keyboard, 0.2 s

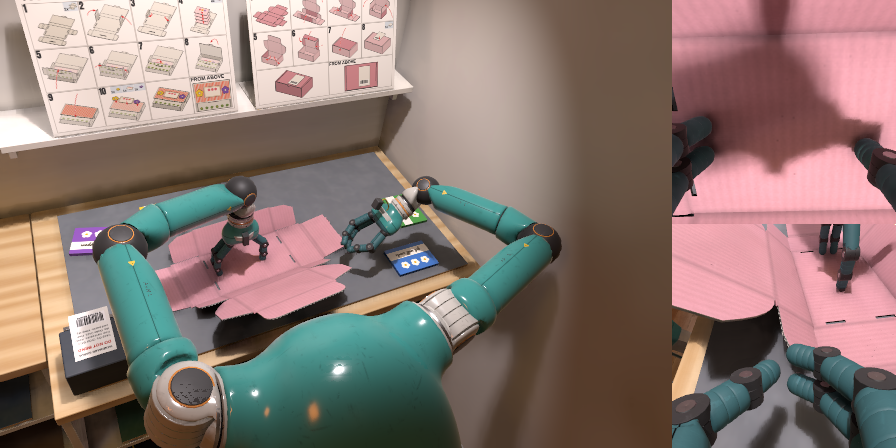R 153 926 890, -74 57 -36, -44 -1 90, 4, tips 0 -11 145, 12 10 147, -12 9 146. L -118 996 866, 0 100 0, 89 0 45, 100, tips 0 59 146, 12 -58 147, -12 -58 147. Base. Camera 1024, 9 69 72, 99 -13 0

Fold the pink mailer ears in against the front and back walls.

R> a2 f1 s3 i3 q1 j2 x3 thumb 0 4 0 index 0 -7 0 middle 0 -5 0 L> f2
